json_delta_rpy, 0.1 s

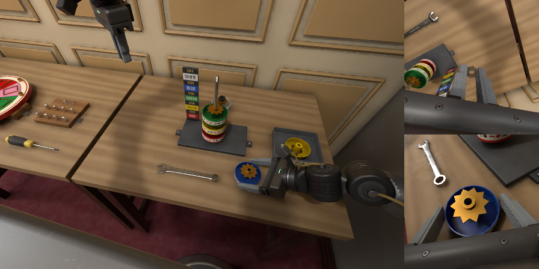R 445 -50 23, 23 79 -57, 96 -28 0, 91. L 538 344 317, 0 0 -100, 59 80 0, 16. Base. Head 15 50. Camera 125 20 568, 62 17 -77, 26 -97 0

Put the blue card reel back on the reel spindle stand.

{"right": {"position": {"x": 0.2, "y": 0.2, "z": -1.2}}, "left": {"grip": 0.00}}
